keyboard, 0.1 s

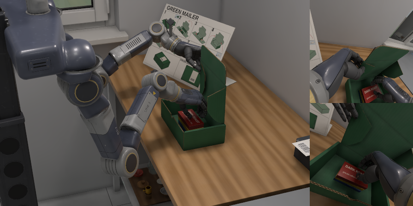R 139 896 1483, 21 96 17, 92 -25 29, 20, tips 15 30 124, 21 66 125, 4 66 126, -12 66 121, -28 68 109. L 167 775 1606, 24 50 -83, -96 0 -28, 0, tips 15 -43 120, 21 -57 123, 4 -58 123, -12 -58 122, -28 -59 110. Base. Camera 1769, 0 50 87, 100 0 0

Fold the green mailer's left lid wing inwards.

R> z14 thumb 0 -1 0 L> thumb 0 -1 -1 middle 1 2 0 ring 1 -1 -1 little 0 2 0
